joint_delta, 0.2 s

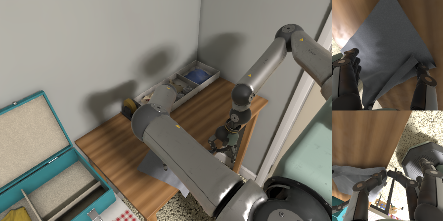R joints 98 37 -121 131 -58 -24 -29, 408 -127 41, 21 13 -97, -87 -42 -24, 0, tips 0 -11 144, 23 78 145, 0 6 144, -23 78 145. L joints 95 0 -122 65 -71 25 -51, 555 41 31, -17 8 -98, 88 -43 -19, 126, tips 0 74 145, 23 -72 147, 0 -72 147, -23 -73 147. Torso joints 704. Base. Camera 96 459 886, 53 -49 -69, -70 -71 -3

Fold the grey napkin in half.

R506502498497494504517500t500508496i500500500m500490496r500500500 L499481491466495522480500t500501499i500500500m500500500r500500500 T498 B500500500
